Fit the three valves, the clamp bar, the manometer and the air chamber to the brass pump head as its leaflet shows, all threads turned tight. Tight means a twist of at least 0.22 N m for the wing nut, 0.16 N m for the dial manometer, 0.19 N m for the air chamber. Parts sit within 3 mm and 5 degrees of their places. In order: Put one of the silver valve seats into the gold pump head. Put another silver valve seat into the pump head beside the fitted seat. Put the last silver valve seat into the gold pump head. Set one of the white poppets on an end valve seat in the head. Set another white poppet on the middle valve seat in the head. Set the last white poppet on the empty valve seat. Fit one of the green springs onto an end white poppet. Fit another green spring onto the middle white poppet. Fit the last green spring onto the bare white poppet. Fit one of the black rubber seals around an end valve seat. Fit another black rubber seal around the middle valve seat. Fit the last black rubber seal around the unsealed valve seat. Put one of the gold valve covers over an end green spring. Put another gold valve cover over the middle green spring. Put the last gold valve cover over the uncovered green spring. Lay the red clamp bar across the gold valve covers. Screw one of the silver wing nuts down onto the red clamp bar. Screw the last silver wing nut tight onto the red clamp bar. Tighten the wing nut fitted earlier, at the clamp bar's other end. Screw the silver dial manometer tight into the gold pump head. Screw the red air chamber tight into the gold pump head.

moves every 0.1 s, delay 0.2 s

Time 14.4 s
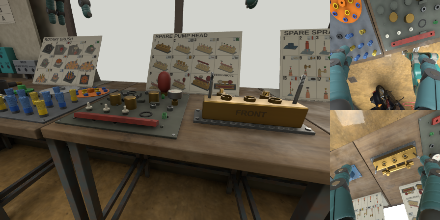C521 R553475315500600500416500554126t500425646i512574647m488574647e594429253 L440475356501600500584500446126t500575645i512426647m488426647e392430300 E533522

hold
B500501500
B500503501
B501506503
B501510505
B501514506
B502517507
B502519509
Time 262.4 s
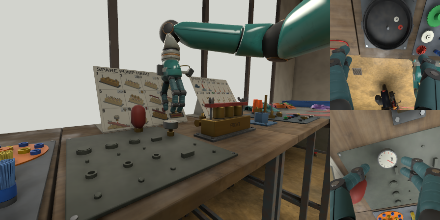C505 R508512367500600498541498409060t500461645i512538646m488538646e575470341 L361488223500600500582500557126t500575645i512426647m488426647e398433158 E466506

R500505499500499500500t500504500i500497500m500497500
R500509498501498500500t500501500i500498500m500498500
R500514496501497500500t500504500i500497500m500497500
R500517496500496500500t500500501i500499500m500499500
R499517497i500501500
R500515499i500501500
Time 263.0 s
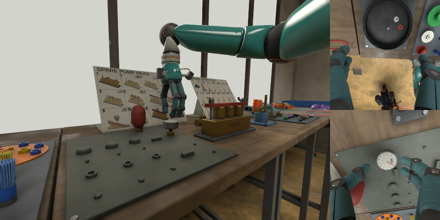C505 R508515366500600499543499410056t500463645i512536646m488537646e576472341 L361488223500600500582500557126t500575645i512426647m488426647e398433158 E466506

R500511500t500499500
R500507500
hold
hold
R500500500t500505500i500496500m500496500
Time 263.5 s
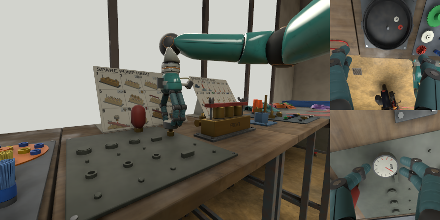C505 R507523365500600498545499411056t500463646i512536646m488536646e577474341 L361488223500600500582500557126t500575645i512426647m488426647e398433158 E466506

Ri500495500m500495500
Rt500505500
Rt500505500i500495500m500495500
Rt500506500i500495500m500495500
Ri500495500m500495500
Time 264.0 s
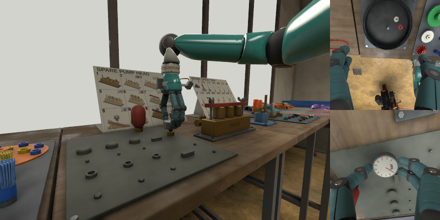C505 R507523365500600498545499411048t500467646i512532647m488532646e577474341 L361488223500600500582500557126t500575645i512426647m488426647e398433158 E466506

Rt500504499i500498500m500498500
Rt500511496i500492498m500492498
Rt500519494i500487497m500487497
Rt500520493i500484496m500485496
Rt500520494i500484496m500484496
Ri500483496
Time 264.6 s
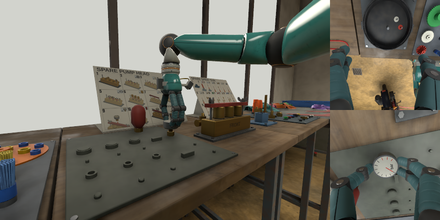C505 R507523365500600498545499411042t500471645i512530647m488530647e577474341 L361488223500600500582500557126t500575645i512426647m488426647e398433158 E466506

hold
hold
R500491500
R501481501
R504470503
R508463505
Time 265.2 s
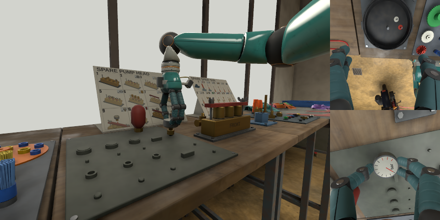C505 R507520366500600499545499411041t500471645i512530647m488529647e577474341 L361488223500600500582500557126t500575645i512426647m488426647e398433158 E466506

R516462510
R524467515
R533475520
R539482524
R538490524500501500500e518489490
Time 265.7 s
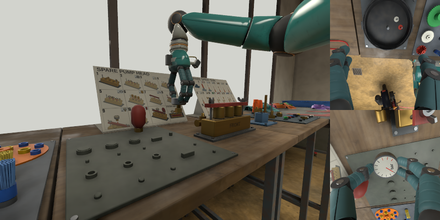C505 R516503371499600499546499411041t500471645i512530647m488529647e579467340 L361488223500600500582500557126t500575645i512426647m488426647e398433158 E466506

R532496520
R522502514
R513506508
R505504503
hold
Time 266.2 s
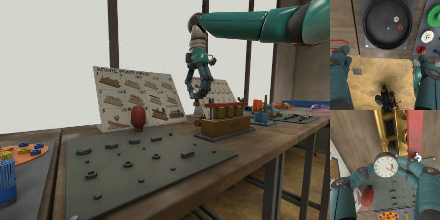C505 R531500381499600498545499411041t500471645i512530647m488529647e587463336 L361488223500600500582500557126t500575645i512426647m488426647e398433158 E466506

hold
R500500500
hold
R502500501
R504501502
R505501502
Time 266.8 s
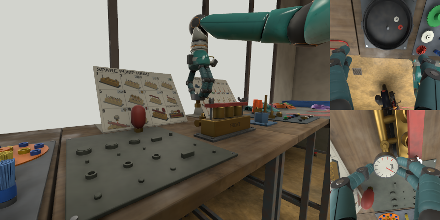C505 R533501382499600499545499411041t500471645i512530647m488529647e587463335 L361488223500600500582500557126t500575645i512426647m488426647e398433158 E466506

R505501502
R505501503
R505502503
R505502502
R504502502
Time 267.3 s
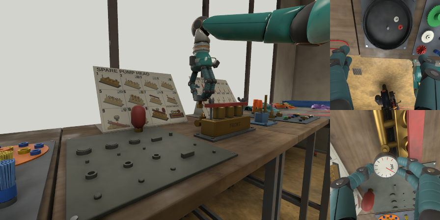C505 R535502383499600499545499411041t500471645i512530647m488529647e588463335 L361488223500600500582500557126t500575645i512426647m488426647e398433158 E466506

R504503502
R504504502
R504504501
R503504501
R502504501
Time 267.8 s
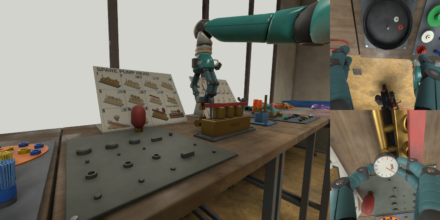C505 R538504384499600499545499411041t500471645i512530647m488529647e590463334 L361488223500600500582500557126t500575645i512426647m488426647e398433158 E466506

R501505501
R500505500
R500505499
R500504500
R500504500
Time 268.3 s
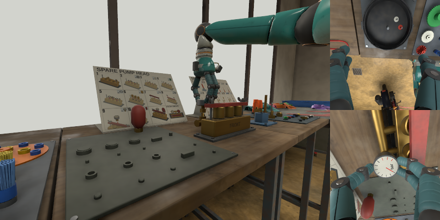C505 R538506385499600499545499411041t500471645i512530647m488529647e590464334 L361488223500600500582500557126t500575645i512426647m488426647e398433158 E466506

R500505500
R500505500
R500503500
R500500500
hold
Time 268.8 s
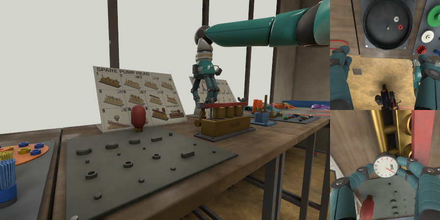C505 R538509385499600499545499411041t500471645i512529647m488529646e591464333 L361488223500600500582500557126t500575645i512426647m488426647e398433158 E466506

hold
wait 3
R501500500500523500500
R501500500500547500500
R501500500500557500500
R501500499501558500500
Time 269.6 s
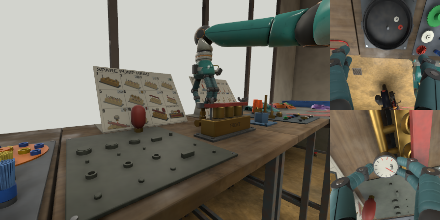C505 R538509385499600498542499409041t500471645i512529647m488529646e591465334 L361488223500600500582500557126t500575645i512426647m488426647e398433158 E466506

R501500499500558500500
R501500499500558500500
R500500499500558500500e502495498
R500500499500558500500
R500500498500558500500
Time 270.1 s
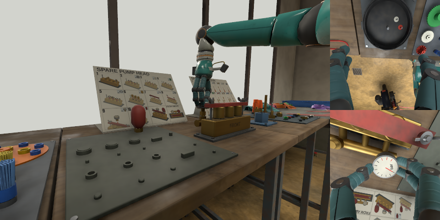C505 R539509385498600499434498425041t500471645i512529647m488529646e592464333 L361488223500600500582500557126t500575645i512426647m488426647e398433158 E466506

R500500498500558500500
R499500499500558500500
R499500499500558500500
R499500499499558500500
R498500499499558500500e499498500
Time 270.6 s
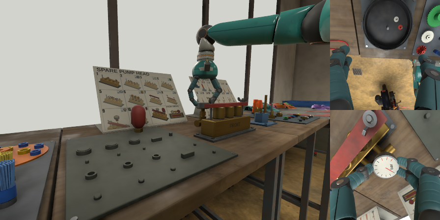C505 R539509384498600501403498522041t500471645i512529647m488529646e593463332 L361488223500600500582500557126t500575645i512426647m488426647e398433158 E466506

R498500499500558500500
R498500500500558500500
R498500500500558500500
R498500500500558500500
R498500501500558500500
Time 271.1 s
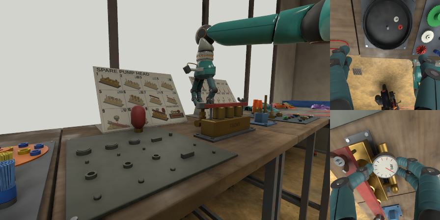C505 R539509384499600501473499596041t500471645i512529647m488529646e592463332 L361488223500600500582500557126t500575645i512426647m488426647e398433158 E466506

R498500501500558500500e497497501
R499500501500558500500
R499500501500558501500
R499500501500558501500
R499500501500558500500
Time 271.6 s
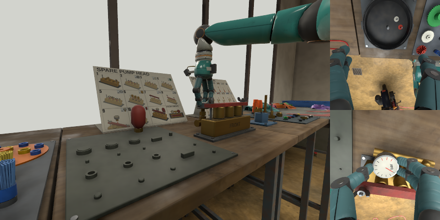C505 R538509384501600501571499570041t500471645i512529647m488529646e591462333 L361488223500600500582500557126t500575645i512426647m488426647e398433158 E466506

R500500502500558500500
R500500501500554500500
R500500501500534500500
hold
hold
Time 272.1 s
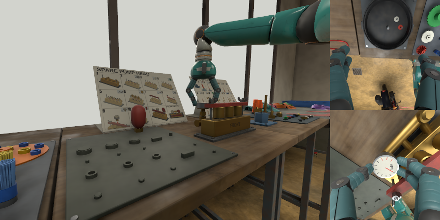C505 R538509384501600499597499474041t500471645i512529647m488529646e591463333 L361488223500600500582500557126t500575645i512426647m488426647e398433158 E466506

hold
Rt500510498i500492498m500492498
Rt500499500i500499500m500499500
Rt500498500i500501500m500502500
Rt500498500i500503500m500503500
Ri500502500m500502500
hold
R500499500500488500500
R500496499500465500500
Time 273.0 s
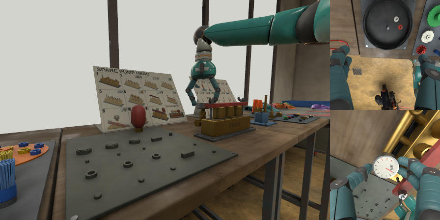C505 R538509384501600499593499464047t500468646i512532647m488532647e591463333 L361488223500600500582500557126t500575645i512426647m488426647e398433158 E466506

R500494499500448500500e500495499
R500493499500442500500
R500494499500441500500
R500497499500441500500t500499500
R500500499500441500500
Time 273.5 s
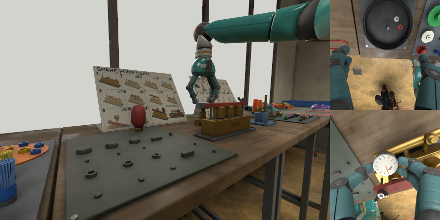C505 R538506384501600500592499538047t500468646i512532647m488532647e591462333 L361488223500600500582500557126t500575645i512426647m488426647e398433158 E466506

R501500500500441500500
R501500500500441500500
R501500500500441500500
R501500500500441500500e501497499
R501500500500441500500
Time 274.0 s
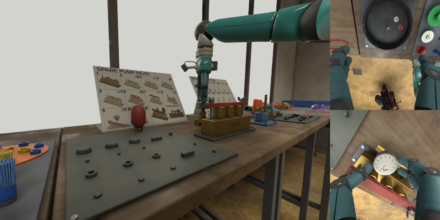C505 R538506384500600501509499600048t500467646i512532647m488532647e592462333 L361488223500600500582500557126t500575645i512426647m488426647e398433158 E466506

R500500500500441500500
R500500500500441500500
R500500501500442500500
R501500501500441500500
R501501501500441500500
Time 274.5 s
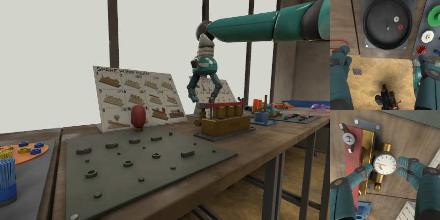C505 R539505384498600501416498554048t500467646i512532647m488532647e592462332 L361488223500600500582500557126t500575645i512426647m488426647e398433158 E466506

R500500501500442500500e498498501
R500500501500441500500
R500499501501441500500
R499500500500441500500
R499500500500441499500
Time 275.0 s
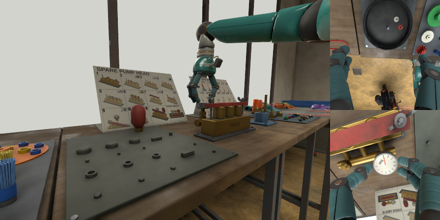C505 R539505385498600500408498461048t500467646i512532647m488532647e592462333 L361488223500600500582500557126t500575645i512426647m488426647e398433158 E466506

R499502501500442500500
R499505501500442500500
R499506500500441500500
R499507499501441500500e501501500
R499506500500454500500t500505500i500495500m500495500e501499499
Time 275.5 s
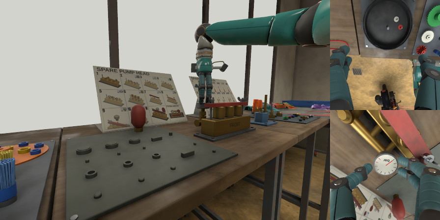C505 R538507385499600498502498400048t500467646i512532647m488532647e590464334 L361488223500600500582500557126t500575645i512426647m488426647e398433158 E466506

R500502500500477500500
R500501500500494500500t500505500i500499500m500499500
Rt500504499i500497499m500497499
Rt500512497i500491498m500492498
Rt500519494i500485496m500485496
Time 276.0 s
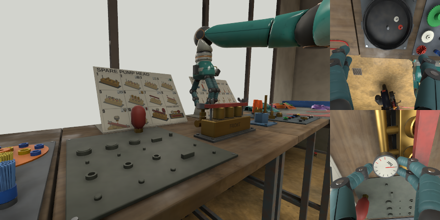C505 R538509385500600499553499415045t500469646i512531647m488531647e591465334 L361488223500600500582500557126t500575645i512426647m488426647e398433158 E466506

R500500500500513500500t500520493i500484496m500484496
R501500500500536500500i500483496m500484496
R501500500500552500500t500520494
R501500500500557500500
R501500500500559500500
R501500499500559500500
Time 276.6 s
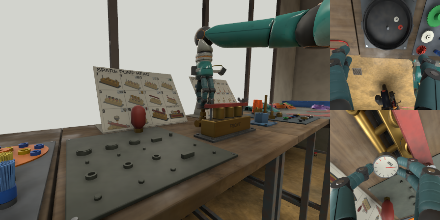C505 R538509385499600499500499400042t500471645i512530646m488529646e591465334 L361488223500600500582500557126t500575645i512426647m488426647e398433158 E466506

R501500499500559500500e503495497
R501500499500559500500
R500500499500559500500
R500500499500559500500
R500500499500559500500
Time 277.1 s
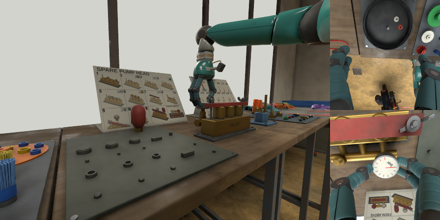C505 R539509385498600500412498453042t500470645i512530646m488529646e592463333 L361488223500600500582500557126t500575645i512426647m488426647e398433158 E466506

R500500498500559500500
R499500499500559500500
R499500499500559500500e500495499
R499500499500559500500
R499500499500559500500
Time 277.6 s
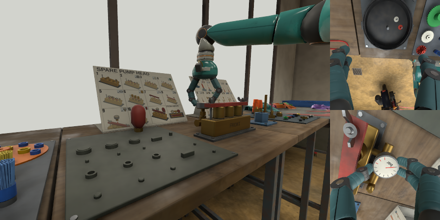C505 R539509384499600501417498556042t500470645i512529646m488529646e593463332 L361488223500600500582500557126t500575645i512426647m488426647e398433158 E466506

R498500499500559500500
R498500500500558500500
R498500500500558501500
R498500500500559501500
R498500501500559500500
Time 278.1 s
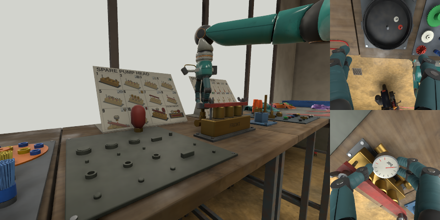C505 R538509384500600501511499599042t500470645i512530646m488529646e592463332 L361488223500600500582500557126t500575645i512426647m488426647e398433158 E466506

R499500501500559500500
R499500501500559500500e498498501
R499500501500559500500
R499500501500559500500
R499500501500559500500
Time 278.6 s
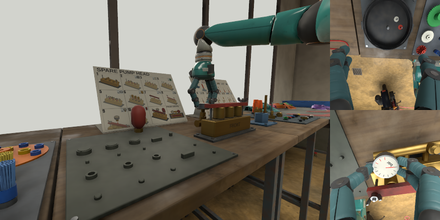C505 R538509384501600500593499537042t500471645i512530646m488529646e591463333 L361488223500600500582500557126t500575645i512426647m488426647e398433158 E466506

R500500501500546500500
R500500501500523500500
hold
hold
Rt500515496i500488498m500488498
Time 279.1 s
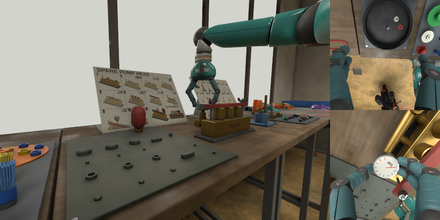C505 R538510384501600499593499464042t500471645i512530646m488529646e591464333 L361488223500600500582500557126t500575645i512426647m488426647e398433158 E466506

Rt500505499i500496499m500496499
Rt500499500i500501500m500501500
Rt500498500i500502500m500502500
hold
Rt500499500
R500499500500497500500
R500497500500477500500
R500494499500454500500
R500493499500443500500e501495498
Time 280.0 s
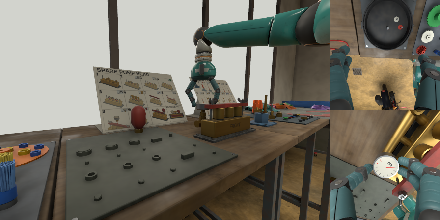C505 R538509384501600499595499469047t500468645i512532647m488532646e591464333 L361488223500600500582500557126t500575645i512426647m488426647e398433158 E466506

R500494499500441500500
R500496499500441500500t500499500
R501499499500442500500
R501500500500441500500
R501500500500441500500
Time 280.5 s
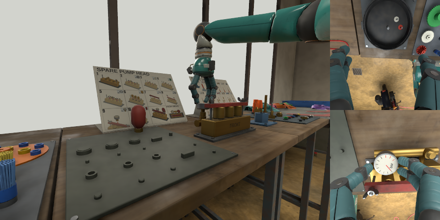C505 R538506384501600500581499558047t500468645i512532647m488532646e591462333 L361488223500600500582500557126t500575645i512426647m488426647e398433158 E466506

R500500500500441500500
R501500500500442500500
R501500500500441500500e501497499
R501500500500441500500
R501499500500441500500
